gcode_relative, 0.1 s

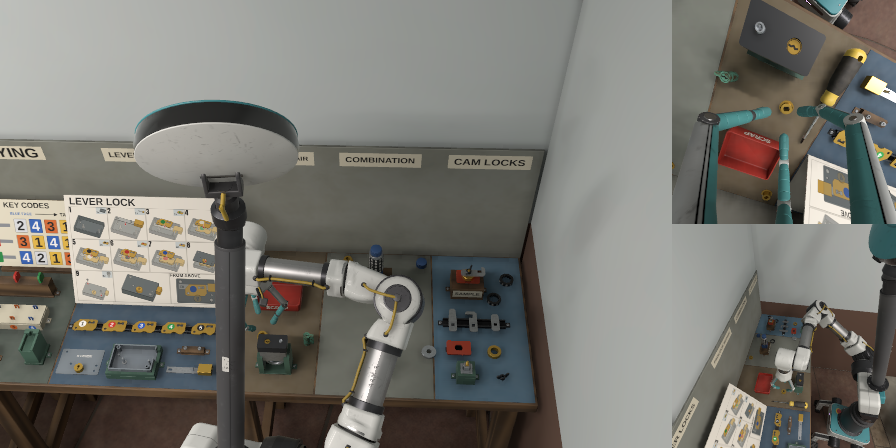R 538 88 74, -1 -1 -100, -7 100 -1, 44, tips 0 -28 199, 25 14 200, -24 14 200. Base. Camera -489 -403 1668, 64 18 -74, 23 -97 -3

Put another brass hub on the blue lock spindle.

G91 G1 X0.0 Y0.0 Z-6.5 A0.2 B-0.1 C-0.1 S43.7
